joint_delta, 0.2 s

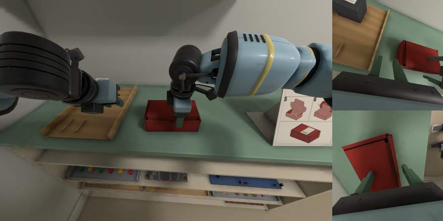R joints 141 17 -99 93 -85 81 -16, 546 -27 83, 23 2 -97, -97 -4 -23, 78. L joints 151 50 -98 130 73 -79 87, 508 184 159, 64 -4 -76, 5 -99 9, 30. Torso joints 331. Base. Camera 223 4 380, 76 4 -65, 5 -100 0

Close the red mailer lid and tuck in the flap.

R488500493503489491504499 L500500500499500500499500 B500500500
